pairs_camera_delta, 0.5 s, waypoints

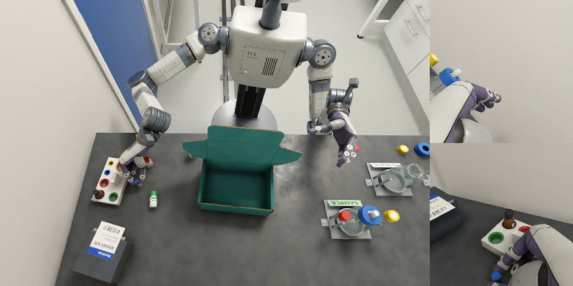R -266 126 801, 10 92 39, -98 15 -9, 4, tips 15 32 125, 16 57 127, 7 44 74, -10 40 66, -22 39 59. L 325 5 683, -81 47 -34, -58 -69 43, 96, tips 15 12 123, 21 -106 124, 4 -106 125, -13 -107 122, -28 -104 102. Base. Camera 1638, 1 -46 -89

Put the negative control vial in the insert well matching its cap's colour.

R: position x=-6 y=-20 z=-30 grip=-4 thumb thumb_x=+1 thumb_y=+13 thumb_z=-4 index index_x=+1 index_y=-12 index_z=-4 middle middle_x=+0 middle_y=+0 middle_z=-5 ring ring_x=+0 ring_y=+0 ring_z=-5 little little_x=+1 little_y=+1 little_z=-3 | L: position x=+0 y=+0 z=+0
